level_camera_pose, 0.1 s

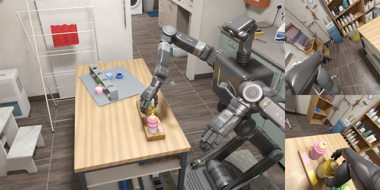R 29 827 1094, 0 100 1, -74 1 -68, 70, tips 15 4 124, 24 89 126, 6 90 125, -10 40 66, -21 39 60. L 255 633 635, 0 100 0, 89 0 45, 96, tips 15 12 123, 21 -106 124, 4 -106 125, -13 -107 122, -28 -104 102. Base. Camera 950, -1 55 83, 100 2 0
R507707524500600501426501432070t500500500i500500500m500500500r500500500l500500500 L564658409500600500589500545096t500500500i500500500m500500500r500500500l500500500 B500500500

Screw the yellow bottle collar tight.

R506707524500600500438500422070i500501500
